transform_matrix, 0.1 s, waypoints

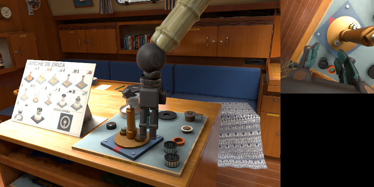R 759 -61 91, 6 2 -100, 34 -94 0, 57. Base. Camera 446 522 435, 48 -82 -32, -87 -49 -5
matrix: 0.937 0.345 0.057 0.759 0.344 -0.939 0.021 -0.061 0.061 0.000 -0.998 0.091; gripper: 0.057
base: 0.000 0.000 0.000

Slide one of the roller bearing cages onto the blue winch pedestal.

matrix: 0.764 0.645 0.031 0.726 0.644 -0.764 0.027 -0.046 0.041 -0.001 -0.999 0.096
